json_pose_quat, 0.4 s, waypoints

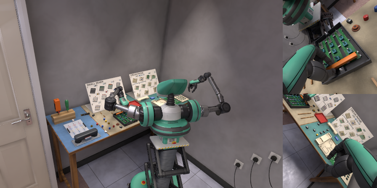R 335 -331 292, 2 1 -100, 65 76 2, 5, tips 15 32 124, 15 62 126, 7 44 74, -10 40 66, -21 39 59. L 437 314 45, 0 0 -100, 89 46 0, 0, tips 16 -37 124, 16 -59 126, 7 -45 63, -10 -43 56, -22 -41 51. Base. Camera -1140 617 1065, 85 -26 -45, -25 -97 8
{"right": {"position": [0.335, -0.331, 0.292], "rotation": [0.010, 0.344, 0.939, 0.009], "gripper": 0.005, "thumb": [0.015, 0.032, 0.124], "index": [0.015, 0.062, 0.126], "middle": [0.007, 0.044, 0.074], "ring": [-0.010, 0.040, 0.066], "little": [-0.021, 0.039, 0.059]}, "left": {"position": [0.437, 0.314, 0.045], "rotation": [0.001, -0.520, -0.854, 0.000], "gripper": 0.000, "thumb": [0.016, -0.037, 0.124], "index": [0.016, -0.059, 0.126], "middle": [0.007, -0.045, 0.063], "ring": [-0.010, -0.043, 0.056], "little": [-0.022, -0.041, 0.051]}, "base": [0.000, 0.000, 0.000]}

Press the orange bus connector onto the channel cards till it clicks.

{"right": {"gripper": 0.006, "index": [0.016, 0.061, 0.126], "ring": [-0.010, 0.041, 0.066]}, "left": {"position": [0.437, 0.313, 0.040], "rotation": [0.001, -0.519, -0.855, -0.001], "thumb": [0.017, -0.047, 0.121], "index": [0.018, -0.049, 0.123], "little": [-0.021, -0.041, 0.051]}, "base": [0.000, 0.000, 0.001]}
